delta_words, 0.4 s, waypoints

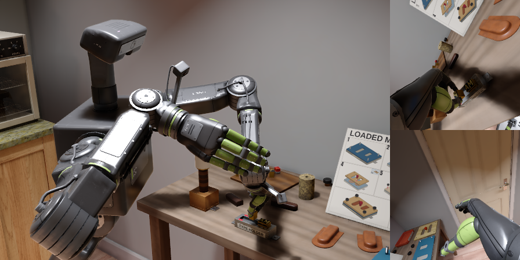R 91 369 934, 82 53 21, 33 -15 -93, 96, tips 15 -12 123, 21 106 124, 4 106 125, -13 107 122, -28 104 102. L 148 742 1375, -31 91 26, -66 -1 -75, 7, tips 16 -31 124, 15 -61 125, 7 -45 63, -10 -43 56, -22 -42 51. Base. Camera 810, -1 33 94, 100 4 0

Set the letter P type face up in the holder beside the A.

R right 0t500500500 L right 3 down 2 tipnear 1 tipleft 1 close 7t502482493i504518493m500500500r500500500l501501500
